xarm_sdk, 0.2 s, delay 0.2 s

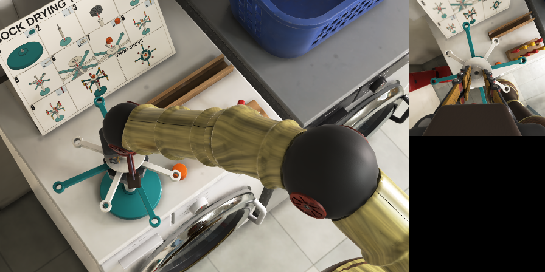R 654 3 270, 23 -15 -96, -60 -80 -2, 31. Base. Camera 253 343 1496, 22 -35 -91, -78 -62 5
arm.set_servo_cartesian([653.9, 3.1, 270.4, -179.0, -15.9, -37.0])
arm.set_gripper_position(200)
base.move(0.0, 0.0, 0.0)

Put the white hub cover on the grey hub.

arm.set_servo_cartesian([653.3, 2.9, 260.8, -179.0, -15.8, -36.9])
arm.set_gripper_position(139)
base.move(0.2, 0.0, 0.0)
